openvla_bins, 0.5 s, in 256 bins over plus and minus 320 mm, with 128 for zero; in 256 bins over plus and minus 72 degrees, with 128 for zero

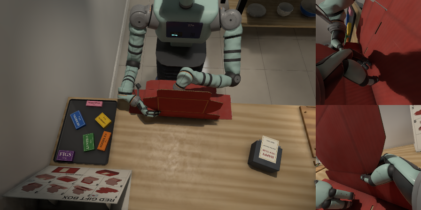R 3 33 1090, 94 14 31, 7 82 -57, 0, tips 17 34 103, 18 45 106, 4 42 105. L 77 10 1154, 18 79 59, 97 -24 2, 31, tips 13 -18 104, 18 -62 106, 3 -61 105. Base. Camera 1924, -3 -44 -90

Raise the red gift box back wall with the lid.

128 128 128 126 127 128 0 128 128 128 128 128 128 128 128 128 128 128 128 128 128 128 109 128 128 128 128 129 128 128 128 128 128 128 128
